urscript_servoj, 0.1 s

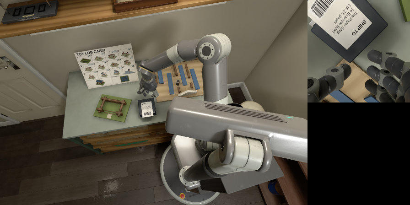R joints 15 38 48 114 -53 52 10, 512 204 130, 1 1 -100, 84 54 2, 26, tips 0 -25 176, 30 23 178, 0 25 178, -30 23 179. Torso joints 783. Base. Camera -70 266 1137, 45 -6 -89, -27 -96 -7
servoj([0.2565, 0.6567, 0.8321, 1.9854, -0.9232, 0.9128, 0.1658])
rq_move(211)
set_thumb([0.000, -0.025, 0.176])
set_index([0.030, 0.023, 0.178])
set_middle([0.000, 0.025, 0.178])
set_ring([-0.030, 0.023, 0.179])
set_torso([0.783])
set_base([0.000, 0.000, 0.0000])

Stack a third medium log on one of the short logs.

servoj([0.3983, 0.6004, 0.8289, 2.0733, -0.8912, 0.8606, 0.1676])
rq_move(212)
set_index([0.030, 0.024, 0.178])
set_middle([0.000, 0.024, 0.179])
set_ring([-0.030, 0.024, 0.179])
set_base([0.000, 0.000, 0.0002])
